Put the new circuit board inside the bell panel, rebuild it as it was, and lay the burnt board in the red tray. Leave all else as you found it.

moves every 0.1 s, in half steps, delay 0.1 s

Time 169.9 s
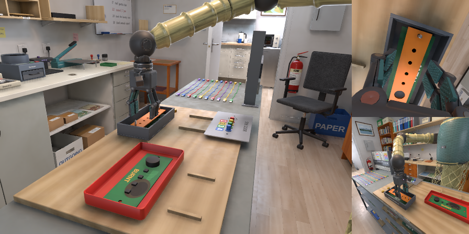C520 R474568454500600500406500534067e579467492

R500476500500498498500
hold
R500498500500500500500
hold
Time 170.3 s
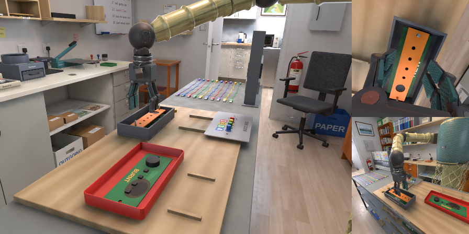C520 R474564454501600499406501533066e580464492

hold
R516500501500500500464
R537500503
R563500510
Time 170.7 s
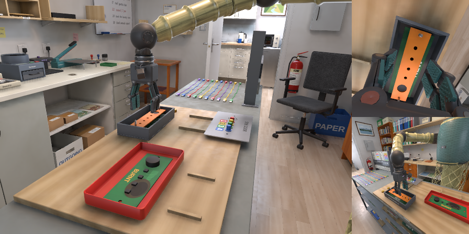C520 R476564454500600500406500533057e581463493

R584498514
R594498515
R598498514e573484553
R601500515e575490551
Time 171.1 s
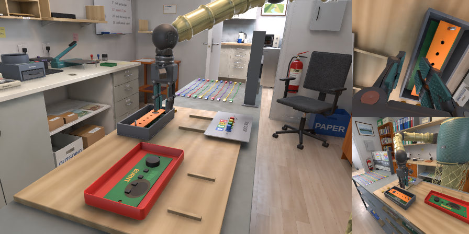C520 R494564457500600500406500533030e592459503

R601500517
R603500515
R602498513
R601498515
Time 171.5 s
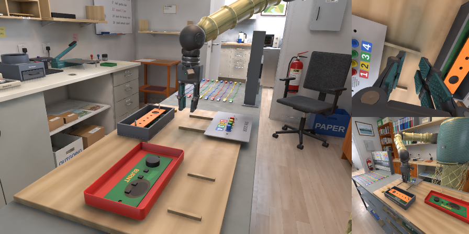C520 R516564461500600500406500533030e609456513

R601498515
R603502517
R601500515
R596500514e589500528
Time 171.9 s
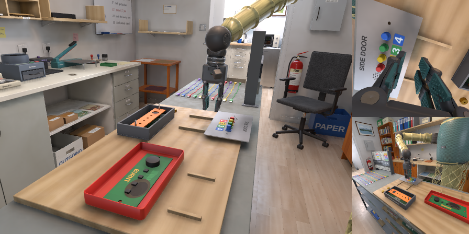C520 R538564464500600500406500533030e627453521

R590504513
R567516510
R540522507
R515518503
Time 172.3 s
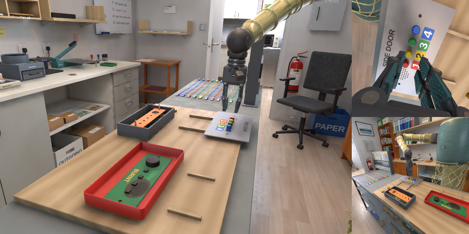C520 R555566466500600499406500534030e644453526

hold
R500500498
hold
R500502498
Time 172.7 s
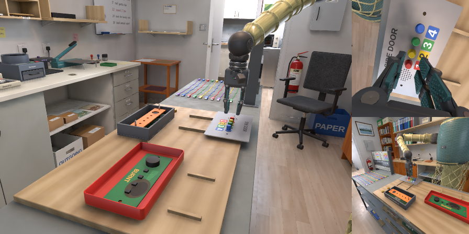C520 R556567467500600499406500534030e645454526

R500512500
R502522500
R502528500
R502532500
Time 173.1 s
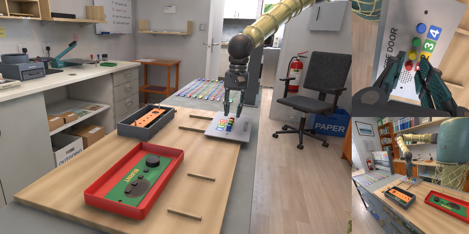C520 R557571467500600499406501533030e644455526

R500528498
R500522498
R500512500502500500500
hold
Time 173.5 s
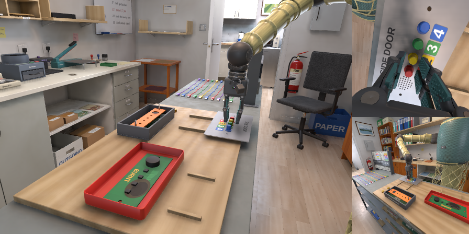C520 R557576466500600499406501533030e642458526

hold
hold
R500500498500500500483
hold
hold
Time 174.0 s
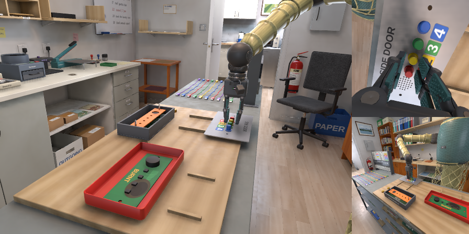C520 R557576466501600500406500533023e642459526

R500498500
R500498500500500500497
R500500500500500500497
R500500500500500500497
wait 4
R500486498
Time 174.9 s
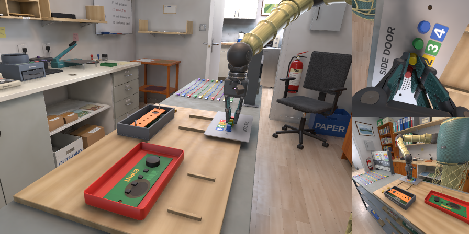C520 R557576467501600500406500533015e642459526

R500470498
R500458500e517484503
R498452500
R485446499
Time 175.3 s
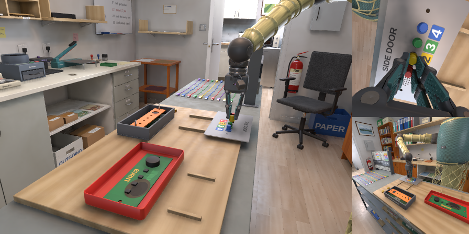C520 R557571467501600500406500533015e644456526

R469446498498500500500
R438464497
R412484496
R400498497
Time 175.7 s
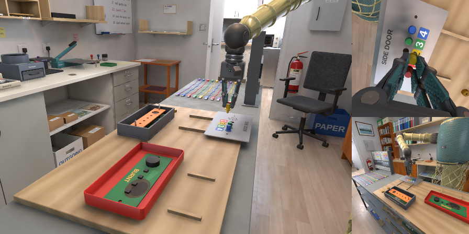C520 R550561467500600499406500533015e641451525

R396498497e416510473
R396498497e417514471
R395500496e419514469
R395500496e420516466
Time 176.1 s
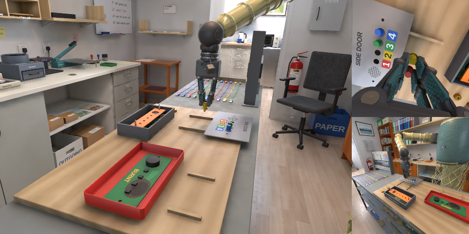C520 R528560466501600499406501534015e623452519

R396500497
R396500497
R396500497
R396500497
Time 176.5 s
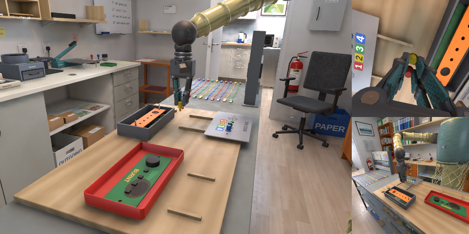C520 R505560466501600499406501533015e605456511

R398502497
R410506499
R429512499
R460526502
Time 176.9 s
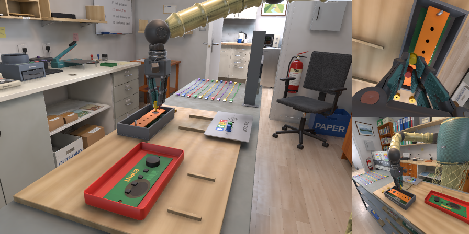C520 R483561465501600499406502533015e590460501

R484534501
R498524500
R502508500502500502500
hold
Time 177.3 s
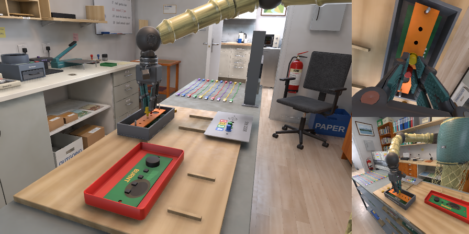C520 R478566465501600499406501534015e585465497

R500500500
hold
R500500500
hold
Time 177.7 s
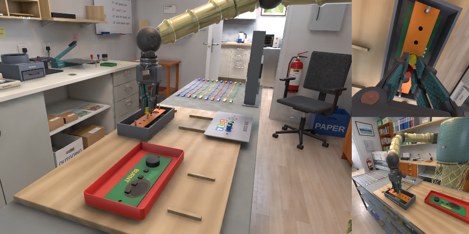C520 R478567465500600500406500534015e585465497

hold
hold
R502502500
hold
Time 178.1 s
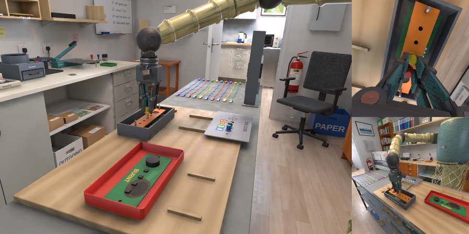C520 R478566465500600500406500534015e585465497

R500504498
R500506498
R500508500
R500508500
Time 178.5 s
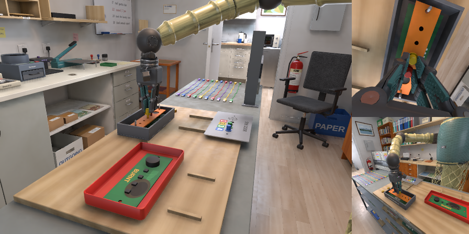C520 R478568465500600500406500534015e585465497

R500510500
hold
hold
hold
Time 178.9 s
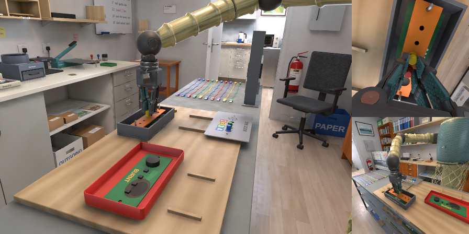C520 R478569465500600500406500534015e585466497

R500504500
R500508500
R500510498
R500508500
hold
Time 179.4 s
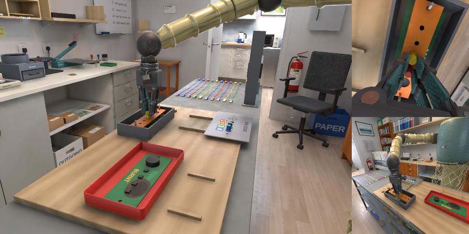C520 R478571465500600500406500534015e584467497

hold
hold
R500500498500500500515
hold
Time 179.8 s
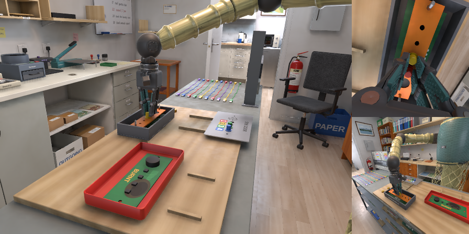C520 R478571465500600500406500534016e584467497

hold
hold
R502490500
R502476500
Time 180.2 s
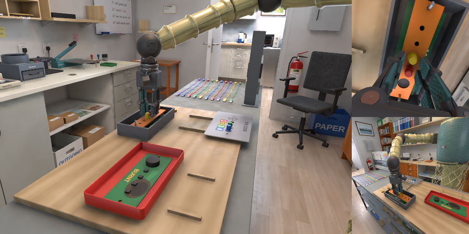C520 R478571465500600500406500534031e584467497

R508466499
R522464496
R545472491
R575488486
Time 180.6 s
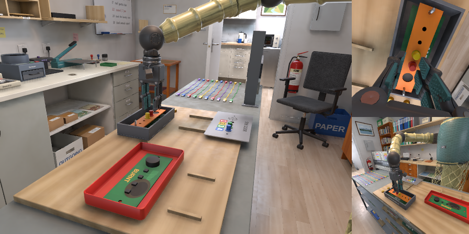C520 R481564465500600500406500534031e587463499

R595498484
R603498484e568482546
R604500482
R604500482
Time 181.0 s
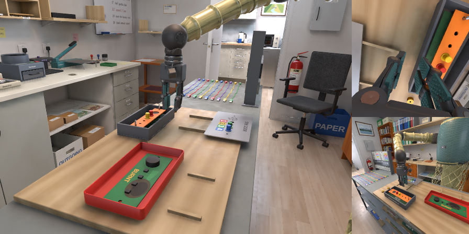C520 R502564461499600500406499534031e599458508

R604500482
R606500482
R604500482
R604500482e567496530
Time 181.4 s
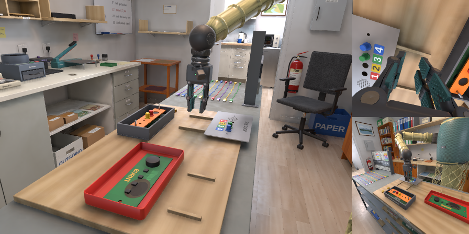C520 R524563457499600500406499534031e613453515

R603500482e566496528
R601502483e561494523
R583510484e548500517
R553522490
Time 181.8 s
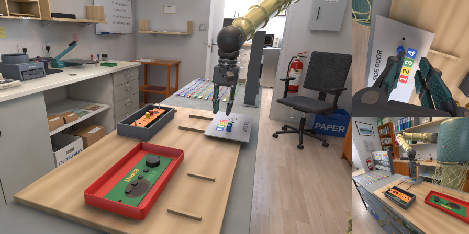C520 R546564453499600500406499534031e628452521

R528522495
R510512498
hold
hold
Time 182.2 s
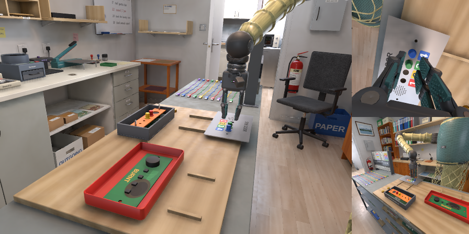C520 R551567452500600500406500534031e631453523

R500510500
R500522500
R500532500
R498532500
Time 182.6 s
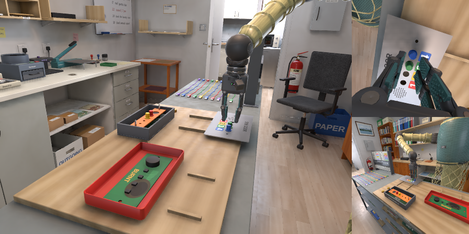C520 R552570453500600500406500534031e631455522

R500530498
R500522498
R500512500
hold
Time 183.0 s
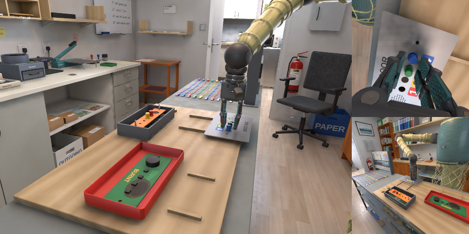C520 R551576453500600500406500534031e629458522

hold
hold
R500500498500500500483
hold
hold
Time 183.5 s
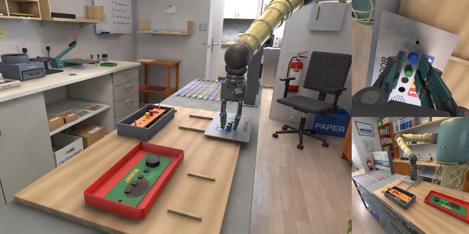C520 R551576453500600500406500534030e629458522

hold
R500500500500500500497
R500500500500500500496
hold
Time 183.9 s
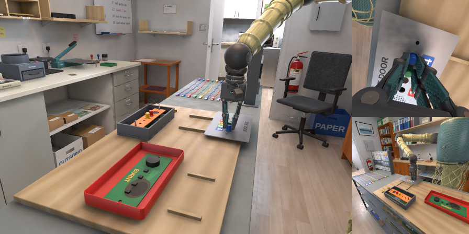C520 R551576452500600500406500534015e629458522

hold
R500486500
R500470498
R500458498e513482502
R498452498
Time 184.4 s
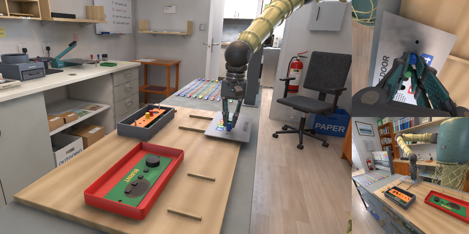C520 R551573453500600500406500534015e629456522

R488446500
R469444500
R440464497
R412484498
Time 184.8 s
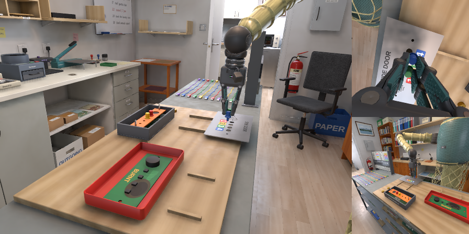C520 R549562452500600500406500534015e630451522

R398496497
R396500497e427516471
R398500497
R398500497
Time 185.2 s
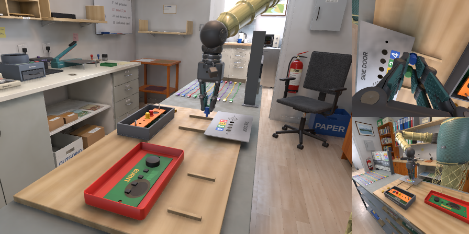C520 R528560452501600499406501534015e615451516

R396500497
R396500497
R396502497
R396500497
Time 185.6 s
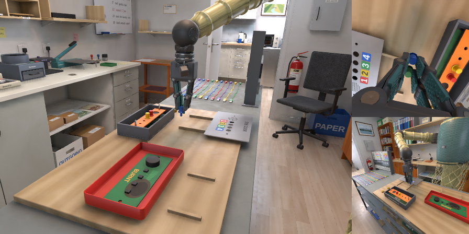C520 R506560452501600499406501534015e600454508

R396500497
R398502497
R412506498
R431512499
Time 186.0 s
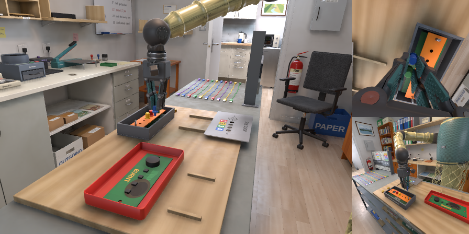C520 R483560451501600499406501534015e585459497

R459526500
R482534501
R498526502
hold
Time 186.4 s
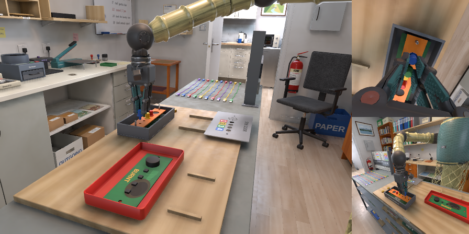C520 R473565451501600499406501534015e578464490

hold
hold
hold
R500500498
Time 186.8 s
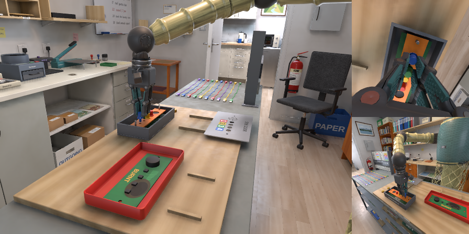C520 R473566451500600500406500534015e578465491

R500500498
R500502498
R500504500
R500506500
R500508500
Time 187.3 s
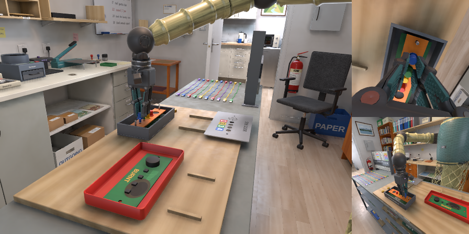C520 R473567451500600500406500534015e578465490

R500510498
R500510498
R500506500
R500502500
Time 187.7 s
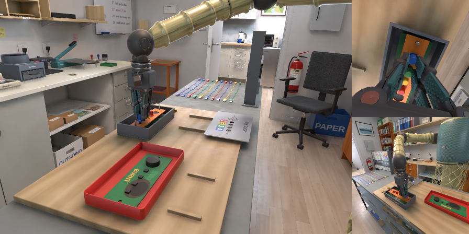C520 R473569451500600500406500534015e577466490

hold
hold
R500504500
R500508500
R500510498
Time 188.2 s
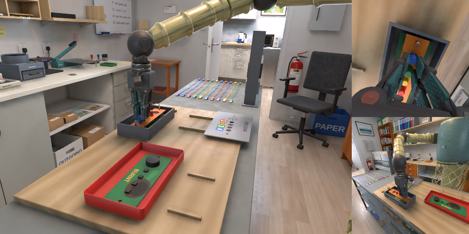C520 R473570451500600500406500534015e577467490

R500508498
hold
R500502500
hold
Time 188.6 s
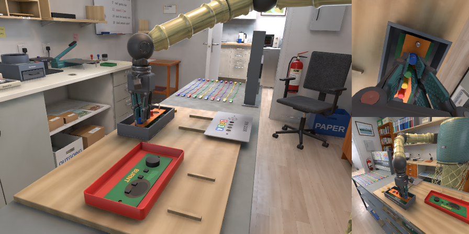C520 R473571451500600500406500534015e577468490

hold
hold
R502498500500498500515
hold
R500500500
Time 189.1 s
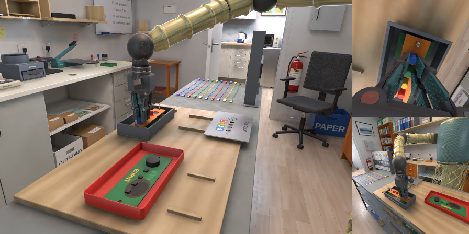C520 R473571451500600500406500533017e577468490

hold
R500498498
R500484500
R500470500
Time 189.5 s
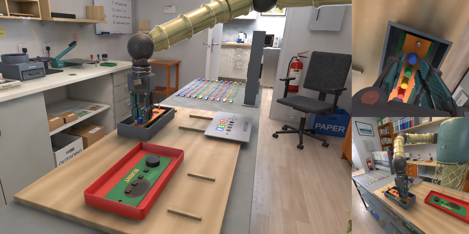C520 R473571451500600500406500533030e577468490

R500464502
R500466502
R498478502
hold
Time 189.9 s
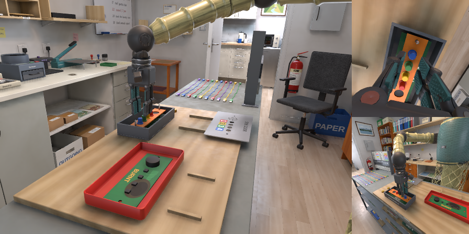C520 R473565451500600500406500533030e578464491

hold
hold
hold
R509494496501500506485
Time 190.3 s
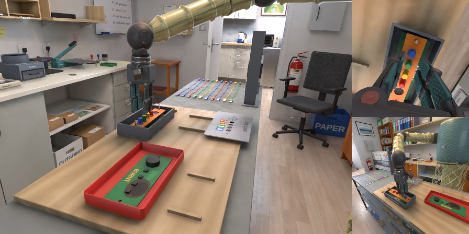C520 R473564451500600500406500533030e578463491

R521490492505500513500
R539482489508502523500
R552478484512502530500e558454546
R565480490513500536500
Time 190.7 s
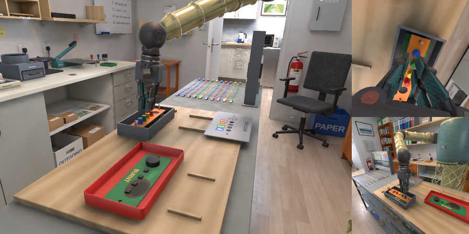C520 R479561450487599505407487533015e583458495

R575488496513500538500
R581496507514500540500e577478552
R585504510514500540500e582508556
R586506514512500541500e591534560
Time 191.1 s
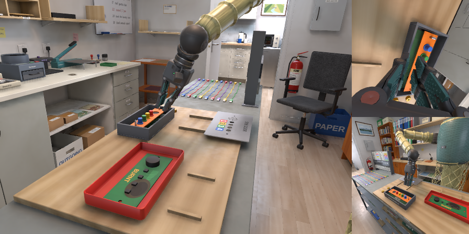C520 R495559449459590515415457530015e598450506

R587508516514500540500e595554559
R587508516514500540500
R587506516516500542500
R585506516516500542500
